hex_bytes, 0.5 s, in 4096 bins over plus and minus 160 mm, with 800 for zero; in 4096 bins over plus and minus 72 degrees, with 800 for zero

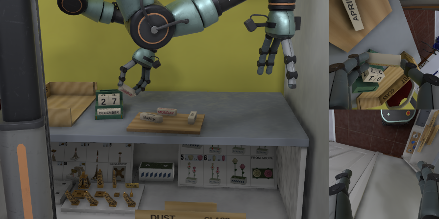R 258 231 1044, 0 100 0, -20 0 98, 126, tips 0 -75 146, 12 74 147, -12 74 147. L -132 388 1601, -49 86 -13, -65 -46 -60, 60, tips 0 39 145, 12 -38 147, -12 -38 147. Base. Camera 519, 0 29 96, 100 1 0

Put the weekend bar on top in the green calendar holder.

8008008008008008000008008008008008008008008008006577F580483B6A5C4EA4B800800800800800800800800800800800800
